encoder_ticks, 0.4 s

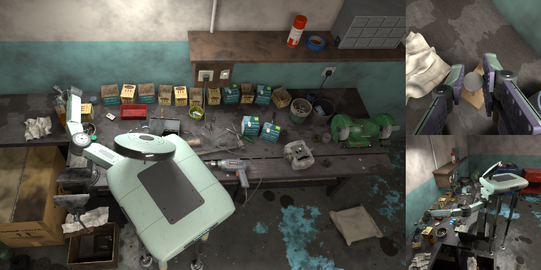R joints -39 108 104 66 110 60 -66, 1017 155 158, 65 34 -68, 47 -88 0, 21. Torso joints 619. Base. Camera -490 296 1757, 41 -38 -83, -60 -80 7
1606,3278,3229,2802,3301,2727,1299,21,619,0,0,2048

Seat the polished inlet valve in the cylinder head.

1506,3308,3098,2980,3330,2812,1284,17,619,0,0,2048
